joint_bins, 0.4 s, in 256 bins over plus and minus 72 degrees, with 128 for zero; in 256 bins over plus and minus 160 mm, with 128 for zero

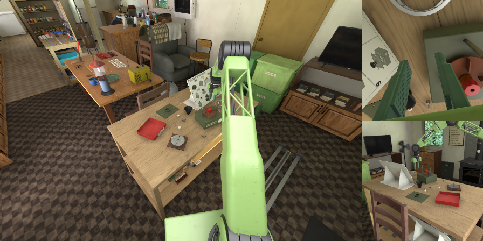R joints 13 60 71 0 49 50, 1034 -231 147, 1 0 -100, -89 -45 0, 36. Torso joints 816. Base. Head -8 43. Camera 22 183 892, 72 -10 -68, -14 -99 0

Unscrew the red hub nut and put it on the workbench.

126 122 141 128 122 188 89 128 128 128 128 128 128
